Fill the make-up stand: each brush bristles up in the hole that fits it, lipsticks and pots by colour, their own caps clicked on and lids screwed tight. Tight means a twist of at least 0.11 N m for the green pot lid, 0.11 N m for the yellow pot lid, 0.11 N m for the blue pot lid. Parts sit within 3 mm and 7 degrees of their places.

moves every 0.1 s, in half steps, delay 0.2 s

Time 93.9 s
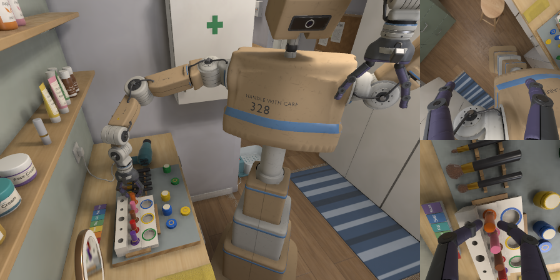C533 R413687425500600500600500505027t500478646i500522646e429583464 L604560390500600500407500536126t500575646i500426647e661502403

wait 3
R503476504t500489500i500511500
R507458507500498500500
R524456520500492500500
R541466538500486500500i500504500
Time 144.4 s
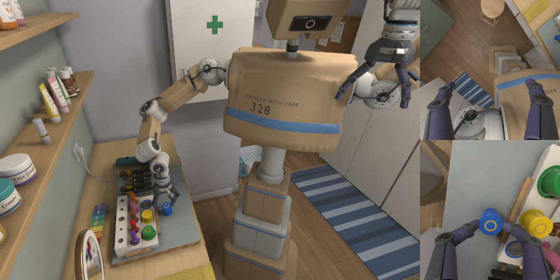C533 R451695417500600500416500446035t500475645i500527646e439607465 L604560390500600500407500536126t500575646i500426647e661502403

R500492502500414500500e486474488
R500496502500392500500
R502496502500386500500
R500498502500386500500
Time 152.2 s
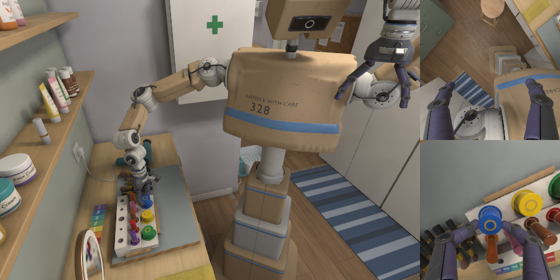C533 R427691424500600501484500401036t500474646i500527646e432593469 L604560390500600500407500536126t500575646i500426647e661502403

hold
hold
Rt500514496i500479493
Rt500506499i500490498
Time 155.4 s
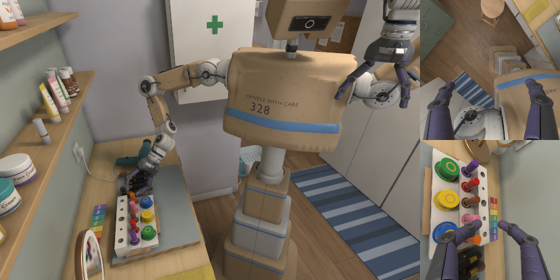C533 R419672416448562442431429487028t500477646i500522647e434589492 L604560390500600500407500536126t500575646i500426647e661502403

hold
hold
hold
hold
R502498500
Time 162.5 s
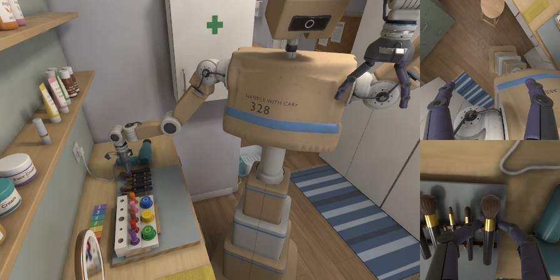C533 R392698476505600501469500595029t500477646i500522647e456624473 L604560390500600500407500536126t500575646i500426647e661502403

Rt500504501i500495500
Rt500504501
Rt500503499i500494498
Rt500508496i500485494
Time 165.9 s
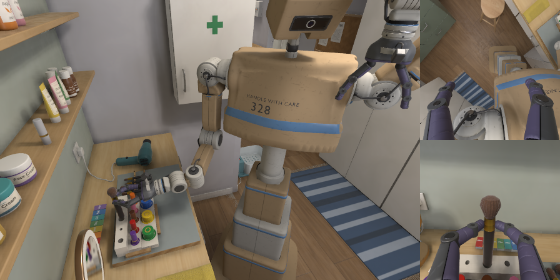C533 R411664398405509471470499596015t500483645i500515646e499639465 L605561390500600500407500536126t500575646i500426647e661502403

hold
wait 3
R499498504
hold
hold
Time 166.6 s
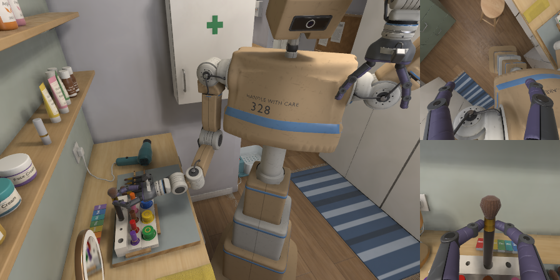C533 R411664398405506470470499595015t500483645i500515646e499639464 L605561390500600500407500536126t500575646i500426647e661502403

hold
R498504502
R496512503
R496524503
R498532500
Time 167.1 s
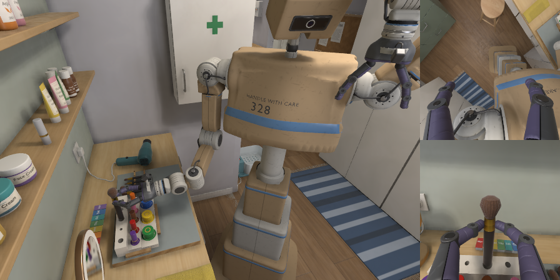C533 R411665398405506470470499595015t500483645i500515646e499639464 L605561390500600500407500536126t500575646i500426647e661502403

R500540502
R502540502
R502540502
R500534500
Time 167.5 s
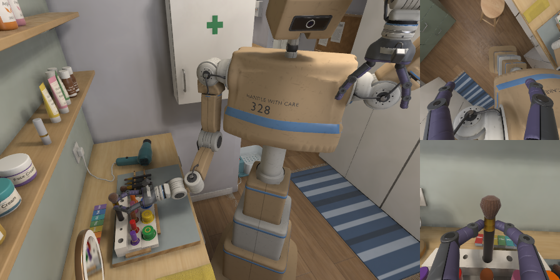C533 R410672398405505470470499595015t500483645i500515646e499638461 L604561390500600500407500536126t500575646i500426647e661502403

R500520502
hold
hold
Rt500511496i500484494
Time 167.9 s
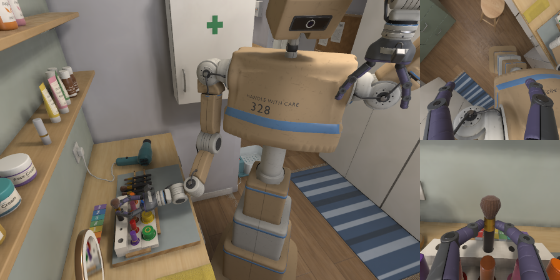C533 R410678398405505470470499595015t500483645i500515646e498637455 L605561390500600500407500536126t500575646i500426647e661502403

Rt500504499i500494498
Rt500499500i500501500
Rt500497500i500503500
Rt500496500i500503500
hold
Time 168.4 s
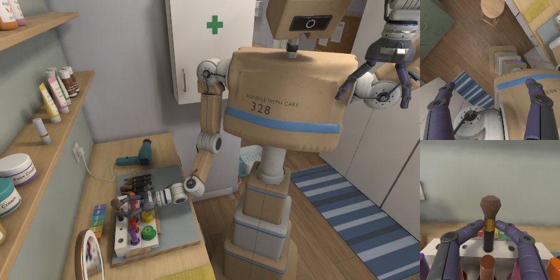C533 R410678398405506470470499595018t500481646i500516646e498637455 L605561390500600500407500536126t500575646i500426647e661502403

Rt500499500i500503500
Ri500503500
hold
Rt500499500i500502500
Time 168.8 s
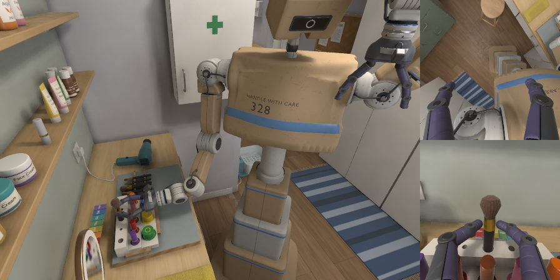C533 R410678398405506470470499595024t500478646i500519646e498637455 L605561390500600500407500536126t500575646i500426647e661502403

R503496504
R515496508501500496500
R531496515504500487500t500504500i500496500
R533496531510502472500t500503499i500494498e520510572
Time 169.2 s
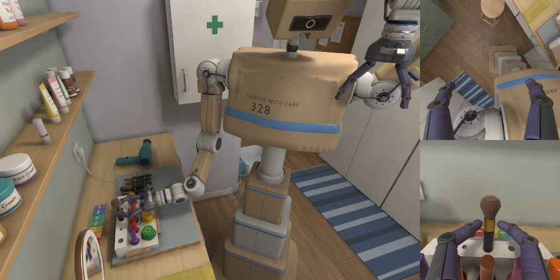C533 R411678398405506470470499595027t500478646i500522646e498637456 L605561390500600500407500536126t500575646i500426647e661502403

R526494546515502457500t500503500i500496500
R508496563519504446500t500503499i500494498
R489494579521506442500t500509497i500487495
R470494590520506440500t500501500i500498500
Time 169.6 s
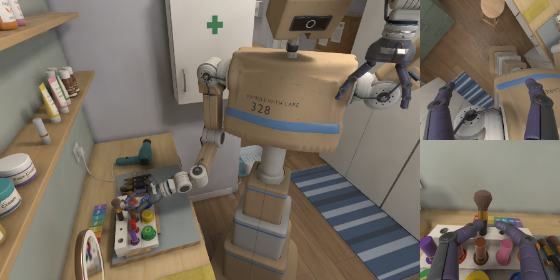C533 R417678405409530473471498596020t500481645i500517646e502639469 L605561390500600500407500536126t500575646i500426647e661502403

R459496598520504438500t500505499i500492498
R454498599516502439500t500496503i500508504
R453498597513502443500
R455502599510502448500
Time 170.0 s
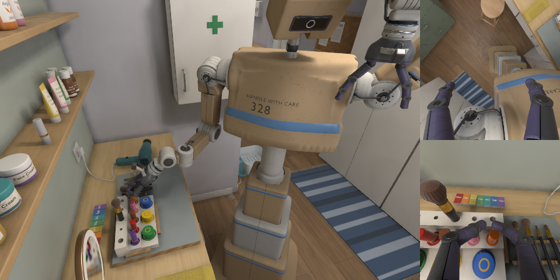C533 R411679423429568482472497596006t500486644i500509644e497638481 L604561390500600500407500536126t500575646i500426647e661502403

R467512593507500454500t500498500
R472520590505498457500
R467524597502496453500
R463530607497494448500
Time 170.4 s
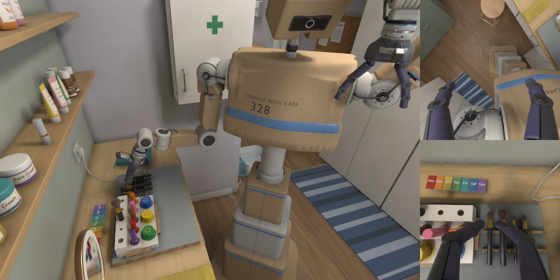C533 R403681443458590487472501596018t500482646i500517647e494639471 L604560390500600500407500536126t500575646i500426647e661502403

R464534601495492446500
R467532584495492448500
R479520556497494458500
R491510530497498470500
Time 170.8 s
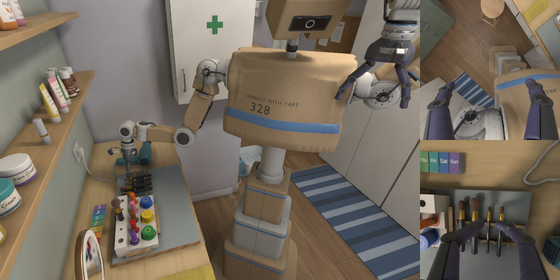C533 R398688460488598484469512594019t500482646i500517647e472633462 L604560390500600500407500536126t500575646i500426647e661502403

R501504508500500486500
R502498502
hold
hold
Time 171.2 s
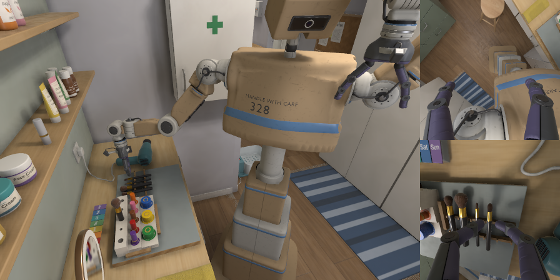C533 R395692468512598482470521593019t500482646i500517647e455623470 L604560390500600500407500536126t500575646i500426647e661502403

hold
hold
hold
R504496499
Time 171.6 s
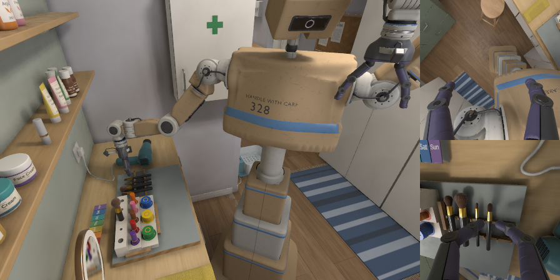C533 R395692468511598482471521593019t500482646i500517647e455623470 L604560390500600500407500536126t500575646i500426647e661502403

hold
hold
hold
R506514499
R507530495
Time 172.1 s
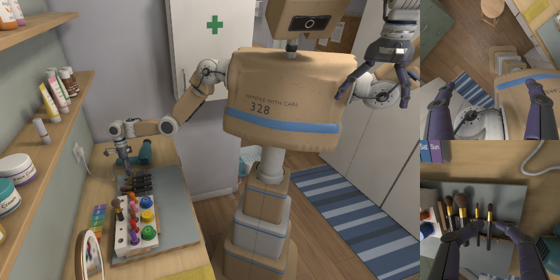C533 R395691468511598482471520593019t500482646i500517647e455624470 L604560390500600500407500536126t500575646i500426647e661502403

R509536492
R505530495
R504518499
hold
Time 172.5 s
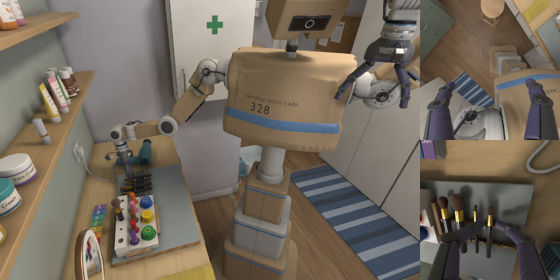C533 R396698466512598482471521593019t500482646i500517647e455623470 L604560390500600500407500536126t500575646i500426647e661502403

hold
R504496499t500505500i500494500
hold
Rt500505500i500494499
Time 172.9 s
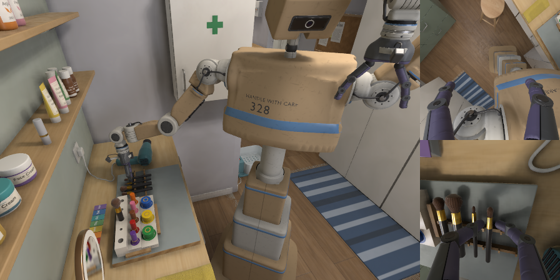C533 R396700466511598482471520593019t500482646i500517647e454623471 L604560390500600500407500536126t500575646i500426647e661502403

Rt500505500i500494499
Rt500501500i500497499
Rt500505497i500491496
Rt500509495i500485493
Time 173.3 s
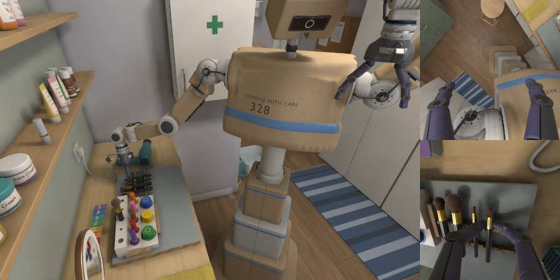C533 R396700466511598482471520593009t500487647i500512647e455623470 L604560390500600500407500536126t500575646i500426647e661502403

Rt500511495i500484493
hold
hold
R502476502
R502456500
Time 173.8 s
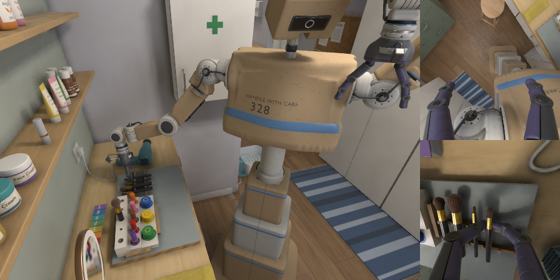C533 R396700466511598482471520593006t500487645i500510646e455623470 L604560390500600500407500536126t500575646i500426647e661502403

R497452494502500510500
R491458485505500517500
R478456467507502529500
R463450447506502537500
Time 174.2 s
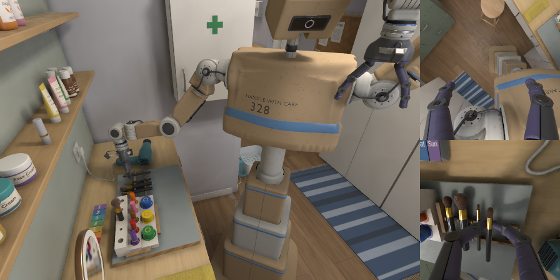C533 R396694466510598482470520593006t500488645i500510646e457625468 L604560390500600500407500536126t500575646i500426647e661502403

R463448433506504546500
R473446425507504554500
R498448425504502560500
R520450426498500563500
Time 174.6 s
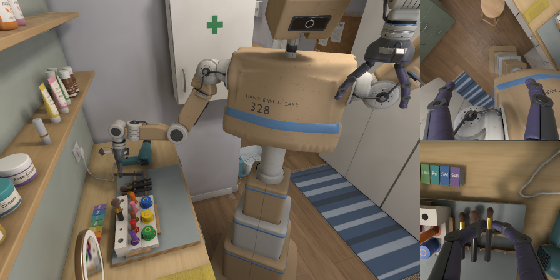C533 R389685458488598487468509594006t500488645i500510646e466630463 L604560390500600500407500536126t500575646i500426647e661502403

R536450421490500564500
R543454414484498563500
R545460407480494562500e549502573
R547464405476492561500e548502531
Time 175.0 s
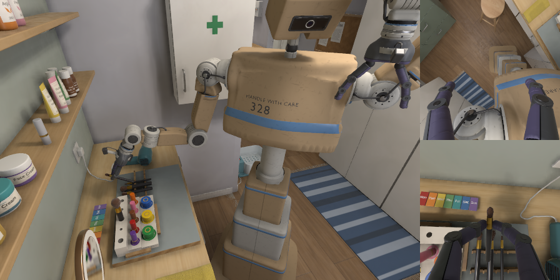C533 R388675442448585490470493595006t500488645i500510646e484637472 L604560390500600500407500536126t500575646i500426647e661502403

R550472411473492559500e559506502
R556480420473492559500e561506492
R555490440475490557500
R548500462476488551500
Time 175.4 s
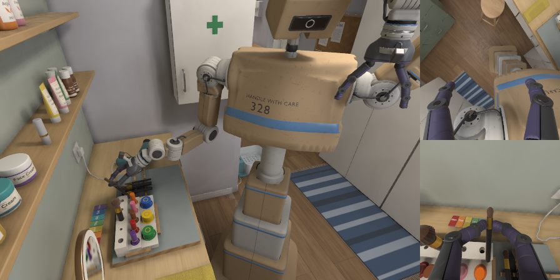C533 R396666422419553476469495595006t500488645i500510646e495638480 L604560390500600500407500536126t500575646i500426647e661502403

R533506480480490540500
R515508493486492527500
R504504497492496515500
hold
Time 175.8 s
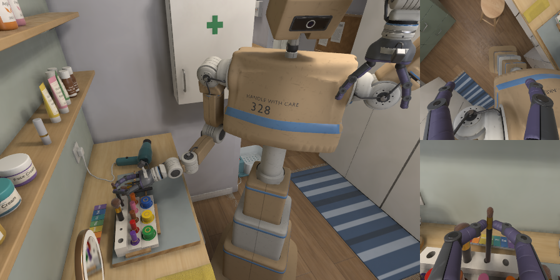C533 R407663410408513464463500593006t500488645i500510646e503639479 L605560390500600500407500536126t500575646i500426647e661502403

R500498502
hold
hold
hold
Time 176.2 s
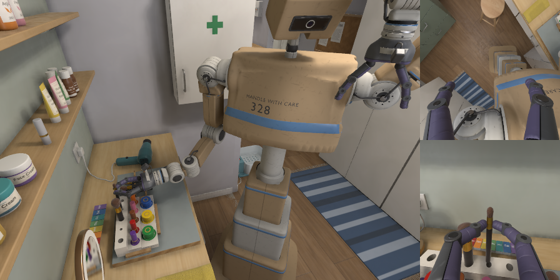C533 R407664409408505462462500592006t500488645i500510646e503639478 L604561390500600500407500536126t500575646i500426647e661502403

hold
R498500502
hold
hold
hold
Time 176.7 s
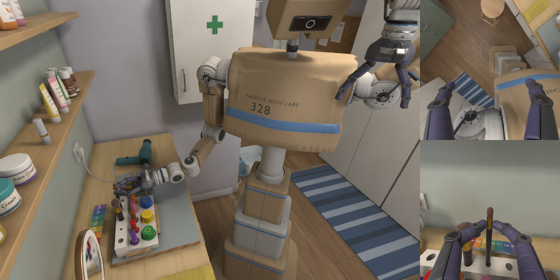C533 R407664410408505462462500592006t500488645i500510646e502639478 L604561390500600500407500536126t500575646i500426647e661502403

R501504504
R499512504
R499524504
R500532502
R500538502i500486494
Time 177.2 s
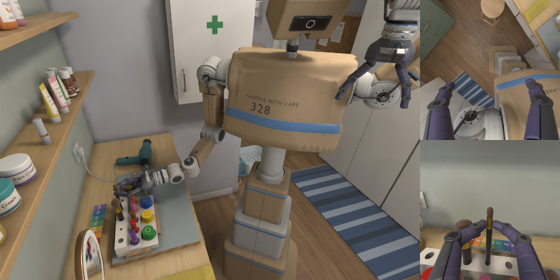C533 R407666410408505462462500592006t500488645i500510646e502639478 L605561390500600500407500536126t500575646i500426647e661502403

R500540502
R500540502
R502534502
R502520502
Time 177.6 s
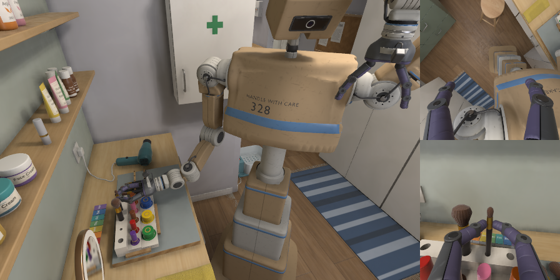C533 R407675410408505462462500592006t500488645i500510646e501639474 L604561390500600500407500536126t500575646i500426647e661502403

hold
hold
R500498502
Rt500508497i500490496
Rt500503499i500496499
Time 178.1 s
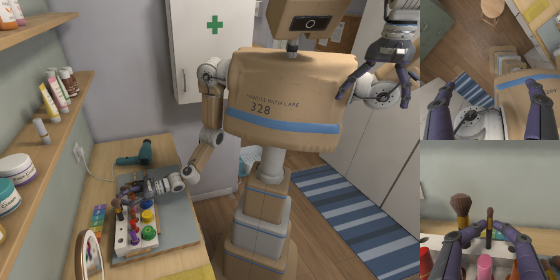C533 R407679410408505462462500592006t500488645i500510646e500639471 L605560390500600500407500536126t500575646i500426647e661502403

Rt500499500i500501500
Rt500497500i500503500
Rt500497500i500503500
hold
Ri500503500
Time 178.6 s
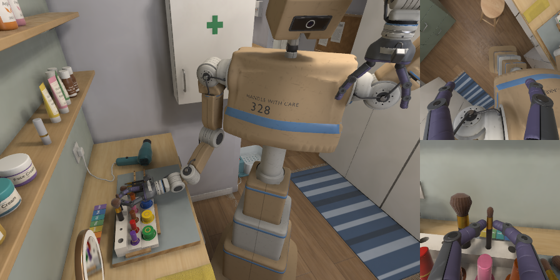C533 R407679410408505462462500592010t500486646i500512647e500639471 L604560390500600500407500536126t500575646i500426647e661502403

Rt500499500
Ri500502500
hold
R503496504i500501500
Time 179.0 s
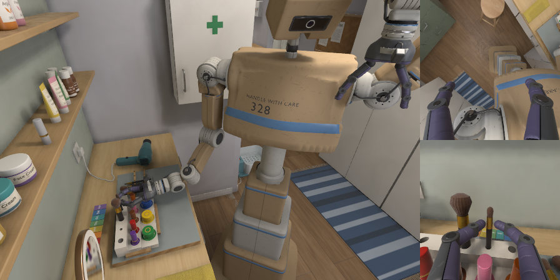C533 R407679410408505462462500592016t500483646i500516646e500639471 L604561390500600500407500536126t500575646i500426647e661502403

R513496508501500496500
R522496513503500491500
R523494516509504478500
R518492521515506465500i500499500
R511490531520508450500t500504499i500494498
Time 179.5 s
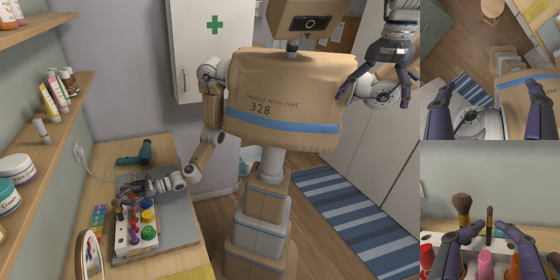C533 R409679411408508462462500592017t500483646i500517647e502639474 L604561390500600500407500536126t500575646i500426647e661502403

R503492540523508443500t500500501i500499500
R492494548522508440500e479498518
R485496555520508438500t500498501
R476498563518506436500
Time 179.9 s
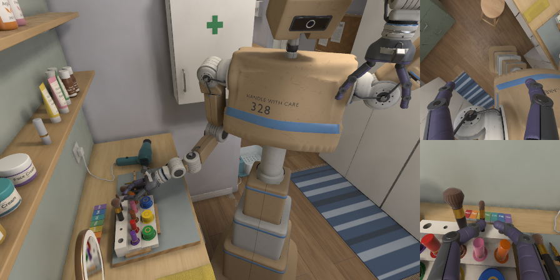C533 R412678416412536468466500594013t500485645i500514646e506638481 L605561390500600500407500536126t500575646i500426647e661502403

R469502572516504437500
R464508579511502443500
R470514578506500450500
R478522577502496451500
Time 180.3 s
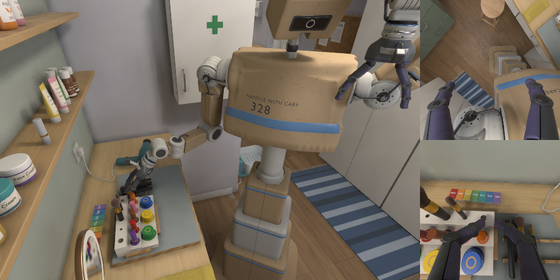C533 R408679428435574479470500595016t500483647i500515646e497638481 L604561390500600500407500536126t500575646i500426647e661502403

R472530588497492446500
R464540599490490441500
R460538592486490439500
R465530573487490445500
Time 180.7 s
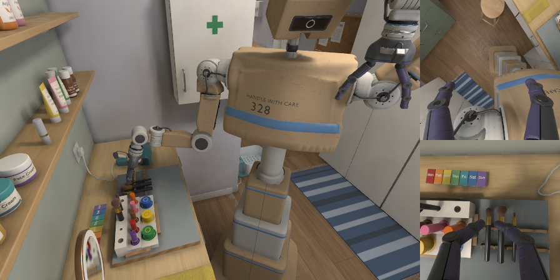C533 R402684446471594481470510595016t500483646i500515646e486636458 L605561389500600500407500536126t500575646i500426647e661502403

R480518548489492457500
R494508523493494473500
R503502508498498486500
hold
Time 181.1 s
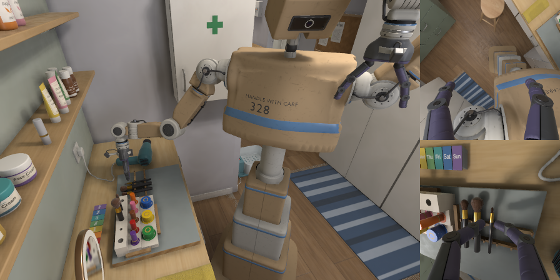C533 R396692461509595470471531590016t500483646i500515646e456624467 L604560390500600500407500536126t500575646i500426647e661502403

hold
R502498502500500500500
hold
hold
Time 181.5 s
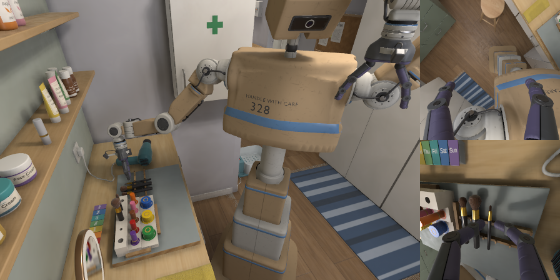C533 R396692461515594469472534590016t500483646i500515646e452621470 L604561390500600500407500536126t500575646i500426647e661502403

hold
R502496500
R504504497
R507520493
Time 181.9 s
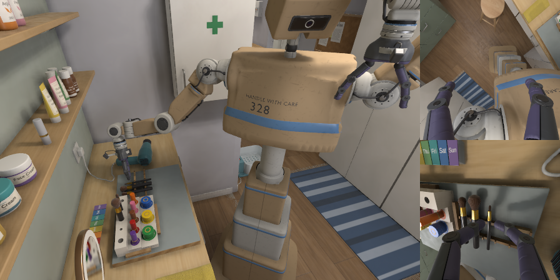C533 R396692462516594469472534590016t500483646i500515646e452621470 L604560390500600500407500536126t500575646i500426647e661502403

R509532490
R508532489
R507524493
hold
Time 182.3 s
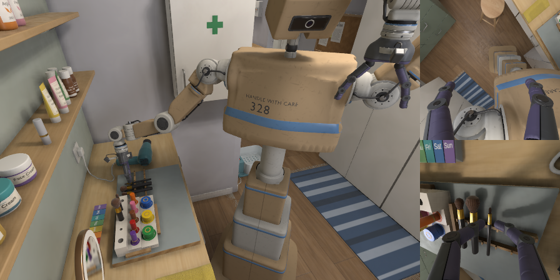C533 R397697460516594469472534590016t500483646i500515646e451621471 L604560390500600500407500536126t500575646i500426647e661502403

hold
R502496500
Rt500506499i500496500
hold
Rt500506500i500495500
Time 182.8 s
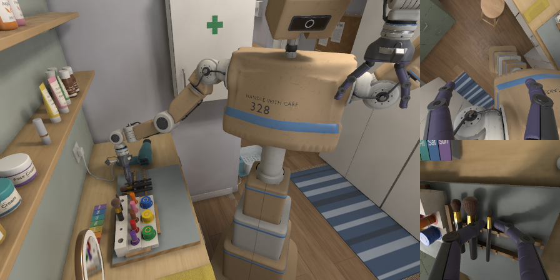C533 R397700459516594469472534590016t500483646i500515646e451620471 L604560390500600500407500536126t500575646i500426647e661502403

Rt500504500i500495500
Rt500499500i500499500
Rt500503498i500494497
Rt500507497i500489495
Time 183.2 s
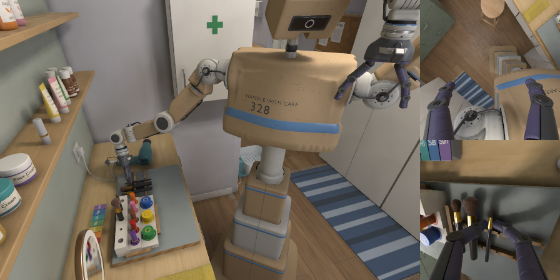C533 R397700459516594469472534590006t500489646i500512647e451620471 L604560390500600500407500536126t500575646i500426647e661502403

Rt500510496i500487494
hold
Rt500509496i500487494
hold
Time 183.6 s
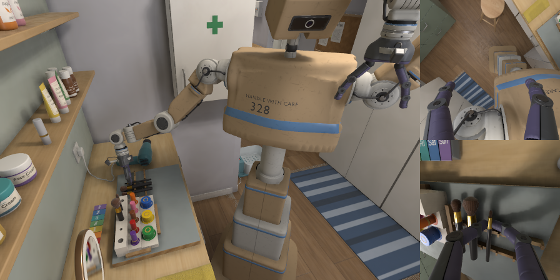C533 R397700459516594469472534590004t500490646i500510646e451620471 L604560390500600500407500536126t500575646i500426647e661502403

hold
hold
hold
R504494499
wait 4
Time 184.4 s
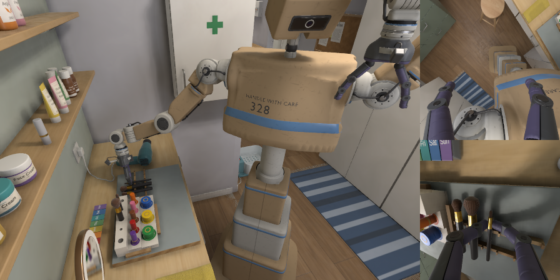C533 R398700459516594469472534590004t500490645i500510646e451621471 L604560390500600500407500536126t500575646i500426647e661502403

hold
R502492502e495496509
R502474500e504504499
R502456500500500502500
R507452493502500514500
R514456484506502525500
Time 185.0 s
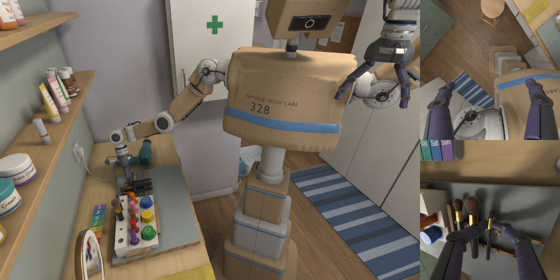C533 R397698459516594469472534590004t500490645i500510646e451621471 L604560390500600500407500536126t500575646i500426647e661502403

R527456465512504537500
R534452446516506546500
R541446426513506555500
R543444418506506558500
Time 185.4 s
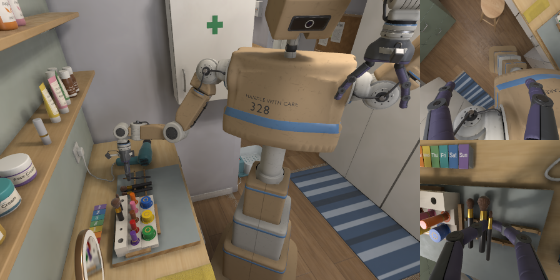C533 R399689455500597474468525592004t500490645i500510646e465629461 L604560390500600500407500536126t500575646i500426647e661502403

R541446416499504557500
R536452423492500552500
R531460430485498543500e548502634
R527462433482498539500e503486631
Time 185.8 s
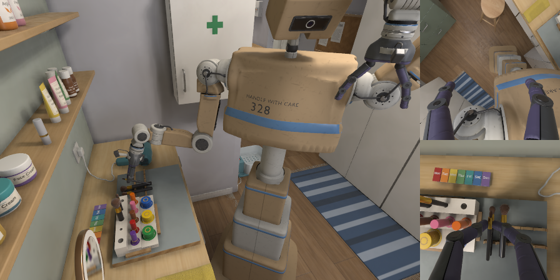C533 R405680442466592481467507594004t500490645i500510646e493638462 L604561390500600500407500536126t500575646i500426647e661502403

R531462430482498539500e471480606
R537462431484498537500e463486557
R535458429482500539500e491502493
R533452418483504543500e526516437
